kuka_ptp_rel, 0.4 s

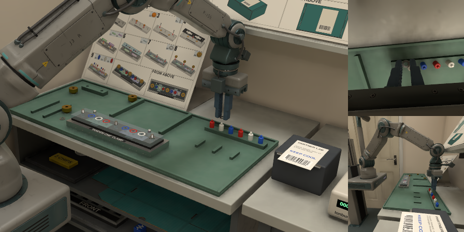R joints 30 48 14 74 -12 57 -11, 648 -232 57, 4 -1 -100, -5 -100 1, 14. Torso joints 452. Camera -498 -769 620, 78 47 -42, 53 -85 4

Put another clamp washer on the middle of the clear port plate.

PTP_REL {A1 -0.69, A2 -8.10, A3 0.35, A4 12.26, A5 0.76, A6 -4.20, A7 2.56}
GRIP(11.4)
